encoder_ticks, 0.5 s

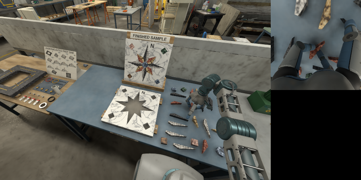R joints 96 -98 76 13 -48 90 -20, 566 -87 34, 0 0 -100, 32 95 0, 12, tips 0 -15 156, 112 0 148, 0 16 157, -112 0 148. Torso joints 561. Base. Camera 16 187 693, 65 21 -73, 30 -95 0
3141,928,2918,2201,1499,3070,1815,12,0,-15,156,112,0,148,0,16,157,-112,0,148,561,0,0,2048

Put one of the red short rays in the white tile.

3144,850,2797,2325,1466,3070,1826,0,0,-7,152,100,0,154,0,2,150,-100,0,154,561,0,0,2048
